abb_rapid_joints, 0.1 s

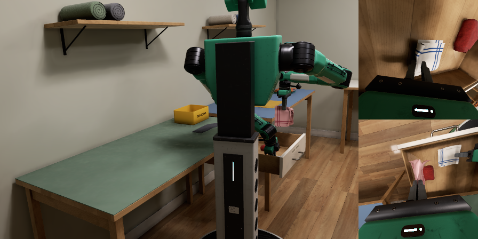R joints 67 29 -77 87 70 -90 -22, 632 -132 944, 0 0 -100, -98 20 0, 2. L joints 57 -2 -126 90 23 -70 23, 390 -97 694, 45 -9 -89, 87 -18 46, 16. Torso joints 735. Base. Camera -1440 -328 1387, 88 40 -24, 40 -91 -6
T_ROB_R: MoveAbsJ [67.4,28.8,-77.4,87.0,69.8,-90.2,-22.2], vmax, fine, tool0;
T_ROB_R: g_MoveTo 2.4;
T_ROB_L: MoveAbsJ [57.1,-1.7,-125.8,89.7,22.9,-69.9,23.0], vmax, fine, tool0;
T_ROB_L: g_MoveTo 16.4;
Set_torso [735.4];
Set_base [0.0,0.0,0.0];

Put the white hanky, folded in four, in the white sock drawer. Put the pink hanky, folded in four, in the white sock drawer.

T_ROB_R: g_MoveTo 5.5;
T_ROB_L: MoveAbsJ [59.5,-0.5,-122.6,91.4,34.0,-67.8,16.6], vmax, fine, tool0;
Set_base [-0.1,0.0,0.0];
